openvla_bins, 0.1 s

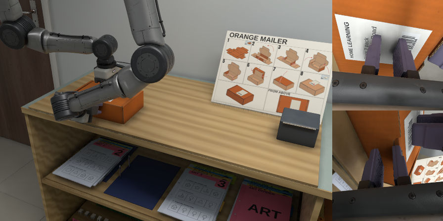R -251 -11 1161, 35 0 94, 19 -98 -8, 17. L -215 -72 1223, -1 87 49, -40 45 -80, 22. Base. Camera 1404, 2 -88 -47

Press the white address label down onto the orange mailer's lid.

128 128 128 128 128 128 47 125 131 123 128 128 128 54 128 128 128
